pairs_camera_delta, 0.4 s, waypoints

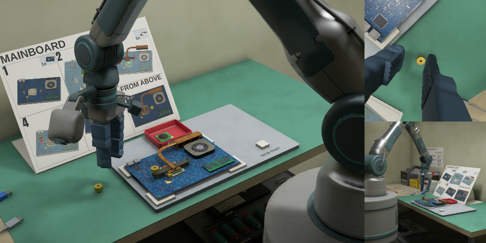R -168 87 1136, 0 92 39, -41 35 -84, 30. Camera 710, -5 -87 -49

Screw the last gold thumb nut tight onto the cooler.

position x=-23 y=+27 z=+10 rotation rx=-1.3 ry=-24.0 rz=-13.7
